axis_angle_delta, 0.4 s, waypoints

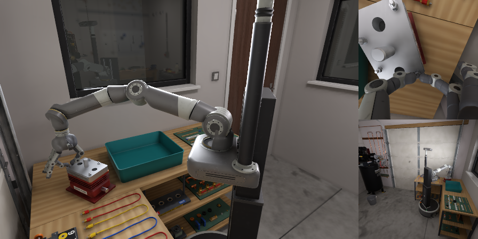R 793 120 155, -1 0 -100, 55 84 0, 5, tips 0 -16 158, 30 102 172, 0 12 160, -30 105 172. Base. Camera 9 858 753, 24 -90 -35, -97 -25 0

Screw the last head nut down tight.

position: 0.1 -0.1 0.0; rotation: -0.01 0.00 -1.00 45.6; gripper: 0.0; thumb: 0.0 0.6 -0.4; index: 0.0 -0.6 0.3; middle: 0.0 -0.9 -0.5; ring: 0.0 0.3 -0.2
base: 0.0 0.0 0.0
